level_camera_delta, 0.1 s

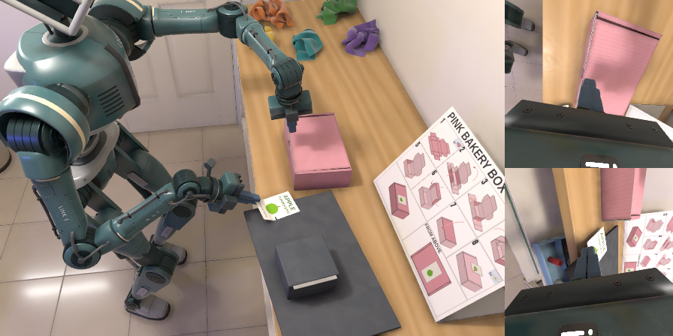R -18 878 673, 80 57 20, 54 -82 19, 0. L 92 777 850, 12 98 15, 99 -13 7, 0. Base. Camera 917, -2 74 67, 100 3 0

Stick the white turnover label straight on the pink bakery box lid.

R501487501498499502501 L499499501500500500501 B500500500
